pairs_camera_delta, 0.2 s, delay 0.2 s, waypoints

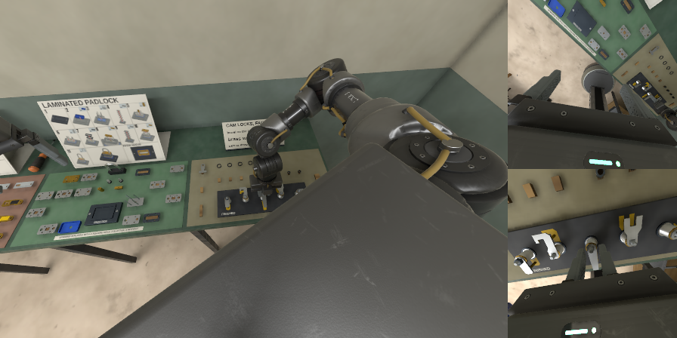R 42 96 747, 0 53 85, 99 -13 8, 25. L -477 9 393, 0 53 84, 81 -49 31, 110. Head -36 58. Camera 744, 0 -53 -85

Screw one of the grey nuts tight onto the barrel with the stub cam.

R: position x=+81 y=-80 z=+33 rotation rx=+0.0 ry=-19.6 rz=-31.3 | L: position x=+0 y=+0 z=+0 | head pan=+0.1 tilt=+0.0
